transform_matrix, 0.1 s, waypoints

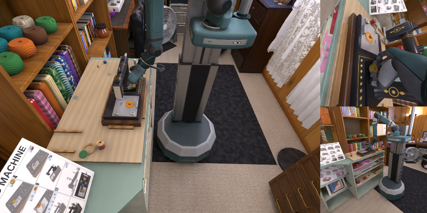R 244 -408 956, -22 -27 -94, 76 -64 1, 9, tips 12 31 107, 21 65 110, 6 45 70. Base. Camera 954 -257 1606, -66 0 -75, -2 100 2
matrix: 0.605 0.764 -0.222 0.244 0.715 -0.645 -0.271 -0.408 -0.350 0.005 -0.937 0.956; gripper: 0.009; thumb: 0.012 0.031 0.107; index: 0.021 0.065 0.110; middle: 0.006 0.045 0.070
base: 0.000 0.000 0.000

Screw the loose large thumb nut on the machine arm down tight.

matrix: 0.607 0.766 -0.213 0.245 0.715 -0.643 -0.273 -0.410 -0.346 0.014 -0.938 0.956; gripper: 0.000; thumb: 0.019 0.038 0.103; index: 0.019 0.054 0.104
base: 0.000 0.000 0.001
